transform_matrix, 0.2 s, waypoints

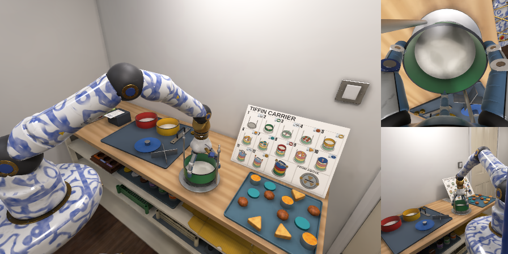R 614 -101 77, 0 -1 -100, -70 71 -1, 142, tips 0 -79 147, 70 41 146, -70 41 146. Base. Camera 162 -587 648, 55 67 -50, 78 -63 0
matrix: -0.711 -0.703 0.002 0.614 -0.703 0.711 -0.010 -0.101 0.006 -0.009 -1.000 0.077; gripper: 0.142; thumb: 0.000 -0.079 0.147; index: 0.070 0.041 0.146; middle: -0.070 0.041 0.146
base: 0.000 0.000 0.000

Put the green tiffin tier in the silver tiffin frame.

matrix: -0.713 -0.701 0.006 0.614 -0.701 0.713 -0.009 -0.101 0.002 -0.011 -1.000 0.073; gripper: 0.130; thumb: -0.001 -0.063 0.151; index: 0.047 0.029 0.152; middle: -0.046 0.027 0.152
